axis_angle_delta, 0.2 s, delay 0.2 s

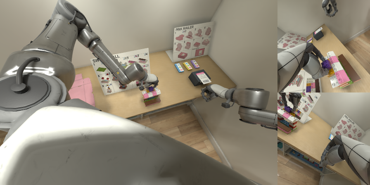R 531 -253 163, 0 0 -100, 78 63 0, 0, tips 19 46 122, 19 59 123, 7 47 73, -11 45 66. L 479 91 133, 0 -1 -100, -71 71 -1, 14, tips 15 -30 133, 18 -71 135, 7 -49 67, -11 -47 60. Base. Head 24 61. Camera 114 25 720, 44 20 -88, 41 -91 0

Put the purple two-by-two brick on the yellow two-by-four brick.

right position: 0.0 0.0 0.0; thumb: 0.0 0.3 -0.1; index: 0.1 -0.1 0.0; middle: 0.0 0.0 0.0; ring: 0.0 0.0 0.1
left position: -0.2 0.1 -1.0; rotation: 0.71 0.58 0.39 0.1; gripper: 0.0; thumb: 0.4 -2.7 -1.0; index: 0.3 2.7 -1.0; middle: 0.0 0.0 0.0; ring: 0.0 0.0 0.0
base: 0.0 0.0 0.0
head: -0.1 0.0
